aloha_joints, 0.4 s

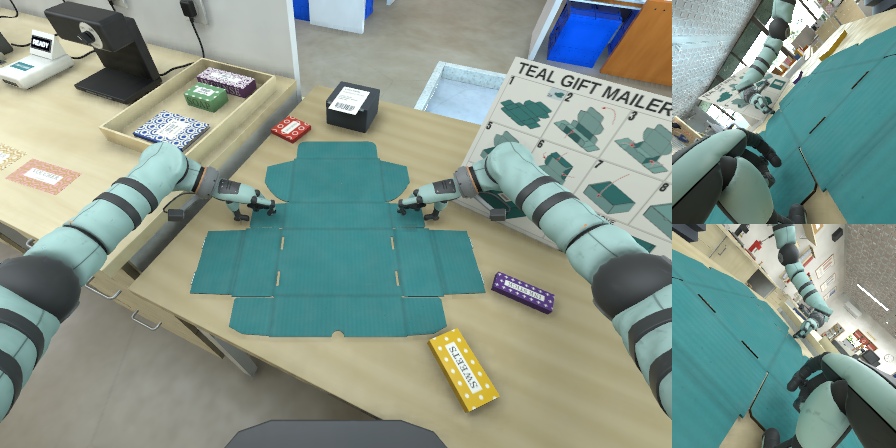R joints 56 37 -39 50 139 -88 -64, 571 -168 7, 0 32 -95, 0 95 32, 29, tips 12 11 90, 13 67 92, 5 37 62. L joints 55 37 -38 51 138 -87 -63, 570 166 7, 0 -32 -95, -1 95 -32, 29, tips 13 -11 91, 13 -67 92, 5 -36 63. Torso joints 229. Base. Head 0 45. Camera 146 0 545, 60 0 -80, 0 -100 0
[0.967, 0.645, -0.667, 0.892, 2.405, -1.519, -1.091, 0.36, 0.013, -0.011, 0.091, 0.013, -0.067, 0.092, 0.005, -0.036, 0.063, 0.978, 0.646, -0.683, 0.869, 2.429, -1.528, -1.114, 0.35, 0.012, 0.011, 0.090, 0.013, 0.067, 0.092, 0.005, 0.037, 0.062, 0.229, 0.000, 0.000, 0.000, 0.000, 0.780]

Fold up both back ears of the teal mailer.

[0.971, 0.627, -0.668, 0.882, 2.396, -1.511, -1.094, 0.37, 0.013, -0.011, 0.091, 0.013, -0.068, 0.092, 0.005, -0.036, 0.062, 0.982, 0.628, -0.682, 0.857, 2.424, -1.522, -1.117, 0.37, 0.014, 0.010, 0.091, 0.013, 0.067, 0.092, 0.005, 0.036, 0.063, 0.229, 0.000, 0.000, 0.000, 0.001, 0.780]
